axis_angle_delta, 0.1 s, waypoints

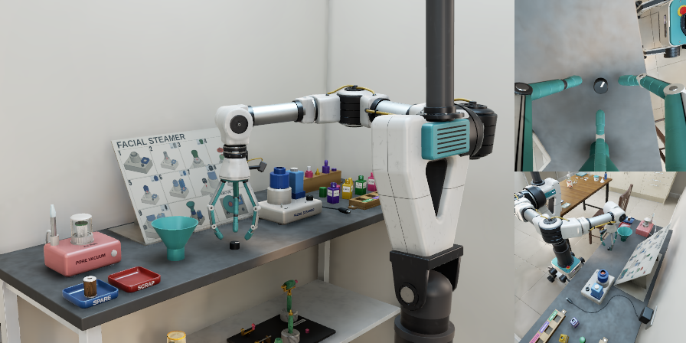R 535 70 42, 1 1 -100, -73 69 0, 65, tips 0 -39 200, 33 19 200, -34 19 199. Camera -630 1039 533, 73 -65 -21, -67 -74 0

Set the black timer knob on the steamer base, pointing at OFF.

position: 0.0 -0.1 -2.4; rotation: -0.28 0.35 -0.89 1.1; gripper: 4.7; thumb: 0.0 1.1 0.0; index: -0.9 -0.5 0.0; middle: 0.6 -0.4 0.0
